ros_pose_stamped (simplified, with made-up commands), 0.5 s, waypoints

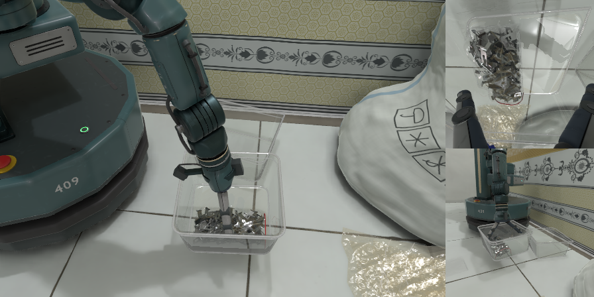R 253 -459 133, 16 -18 -97, 66 75 -3, 106, tips 0 -79 114, 10 91 104, -10 91 103. Camera -22 -794 710, 43 57 -70, 79 -61 -1
pose: {position: {x: 0.2530, y: -0.4588, z: 0.1335}, orientation: {x: 0.351, y: 0.928, z: -0.056, w: 0.109}}
gripper: {position: 0.1059}
thumb: {thumb_x: 0.0000, thumb_y: -0.0788, thumb_z: 0.1136}
index: {index_x: 0.0097, index_y: 0.0906, index_z: 0.1039}
middle: {middle_x: -0.0097, middle_y: 0.0912, middle_z: 0.1033}

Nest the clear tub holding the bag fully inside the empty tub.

pose: {position: {x: 0.3090, y: -0.3962, z: 0.1981}, orientation: {x: 0.406, y: 0.905, z: -0.075, w: 0.098}}
thumb: {thumb_x: 0.0000, thumb_y: -0.1084, thumb_z: 0.0655}
index: {index_x: 0.0097, index_y: 0.1096, index_z: 0.0669}
middle: {middle_x: -0.0097, middle_y: 0.1094, middle_z: 0.0673}
